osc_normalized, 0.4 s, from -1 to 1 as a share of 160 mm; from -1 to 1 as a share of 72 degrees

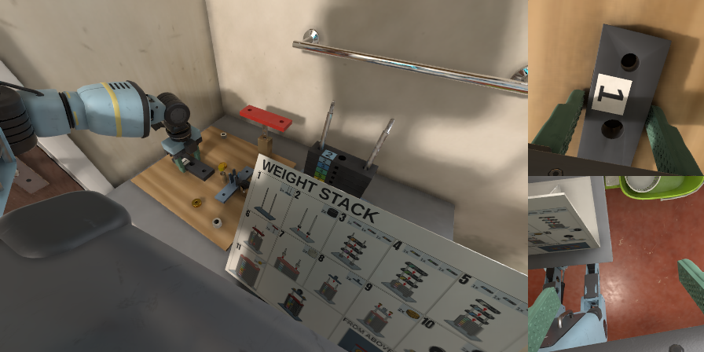R 280 -292 368, 0 0 -100, 0 -100 0, 110. L 503 492 25, 1 7 -100, 99 -13 0, 58. Base. Head 27 48. Camera 174 36 512, 60 30 -74, 45 -89 0

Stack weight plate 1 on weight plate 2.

[0.000, 0.000, 0.000, 0.000, 0.000, 0.000, -1.00, 0.001, 0.000, 0.051, 0.000, 0.000, 0.000, 0.28, 0.000, 0.000, 0.000, 0.000, 0.000]
